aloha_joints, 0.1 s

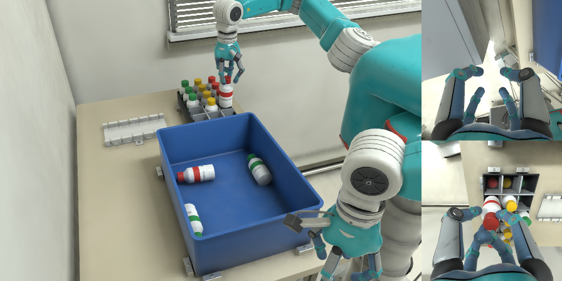R joints 106 128 -104 117 -78 89 -116, 262 -563 181, 0 0 -100, 55 -84 0, 1, tips 0 -31 123, 19 0 127, 0 -17 79, -18 0 127. L joints 116 45 -101 89 -61 77 -15, 482 123 200, -1 1 -100, 27 -96 -1, 43, tips 0 28 123, 28 0 123, 0 -28 123, -28 0 123. Torso joints 389. Base. Camera 818 296 693, -40 -69 -60, -86 50 -1
[2.016, 0.782, -1.754, 1.559, -1.061, 1.338, -0.255, 0.34, 0.000, 0.028, 0.123, 0.028, 0.000, 0.123, 0.000, -0.028, 0.123, -0.028, 0.000, 0.123, 1.849, 2.242, -1.810, 2.049, -1.358, 1.550, -2.017, 0.01, 0.000, -0.031, 0.123, 0.019, 0.000, 0.127, 0.000, -0.017, 0.079, -0.018, 0.000, 0.127, 0.389, 0.000, 0.000, 0.000]

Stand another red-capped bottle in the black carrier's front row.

[2.017, 0.782, -1.754, 1.558, -1.061, 1.339, -0.255, 0.34, 0.000, 0.028, 0.123, 0.028, 0.000, 0.123, 0.000, -0.028, 0.123, -0.028, 0.000, 0.123, 1.859, 2.241, -1.847, 2.053, -1.373, 1.524, -2.016, 0.01, 0.000, -0.031, 0.123, 0.011, 0.000, 0.124, 0.000, -0.017, 0.079, -0.011, 0.000, 0.124, 0.389, 0.000, 0.000, 0.000]
